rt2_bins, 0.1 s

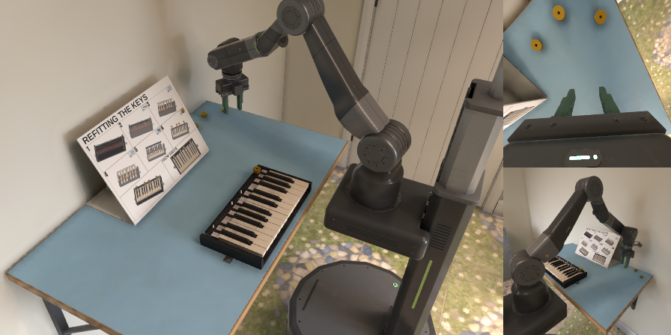R 635 -158 106, -1 0 -100, -52 -85 0, 45. Base. Camera -75 1109 1004, 35 -70 -63, -89 -45 1

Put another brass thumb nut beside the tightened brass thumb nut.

0 142 113 128 129 128 138 150 128 128 128
